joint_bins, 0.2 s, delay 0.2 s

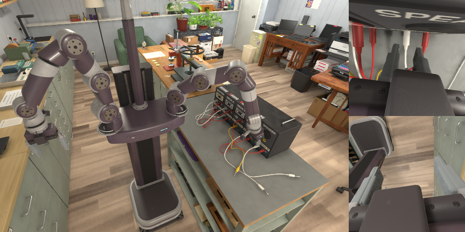R joints 70 -1 7 130 0 44 -70, 150 -435 302, 0 0 -100, 0 -100 0, 94. L joints 51 50 9 100 -75 13 107, 319 592 96, 2 38 -92, 100 -6 -1, 27. Torso joints 821. Base. Camera 831 -154 889, -73 30 -62, 39 92 0

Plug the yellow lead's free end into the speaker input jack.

128 128 128 128 128 128 128 255 132 125 117 128 205 143 27 82 128 128 128 128
